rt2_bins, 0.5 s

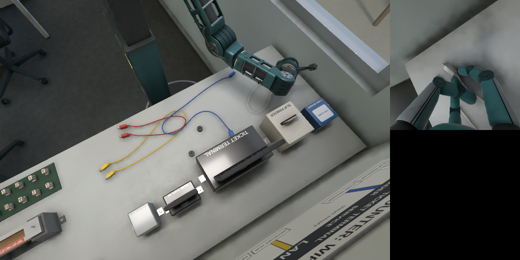R 364 -369 18, 39 24 -89, -76 -47 -45, 25, tips 0 29 107, 14 8 152, -14 8 152. Base. Camera -203 -677 798, 15 34 -93, 87 -50 -5

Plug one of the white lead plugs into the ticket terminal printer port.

0 128 128 128 128 128 128 252 128 128 128 117 122 123 139 122 123 128 128 128
